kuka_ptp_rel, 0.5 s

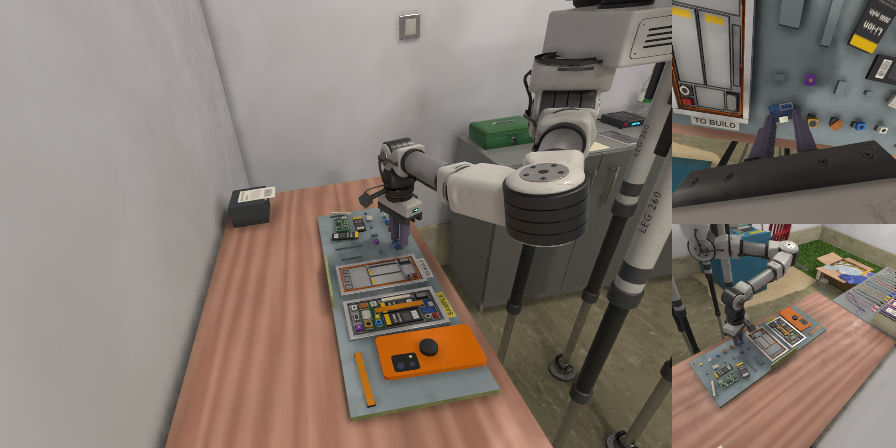R joints -58 89 101 137 99 84 -104, 556 -62 35, 0 0 -100, 40 -92 0, 24. Torso joints 687. Base. Camera 750 642 544, -5 -85 -53, -99 12 -11

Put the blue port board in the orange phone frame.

PTP_REL {A1 0.00, A2 0.14, A3 -0.30, A4 0.04, A5 -0.35, A6 0.12, A7 -0.01}
GRIP(8.3)
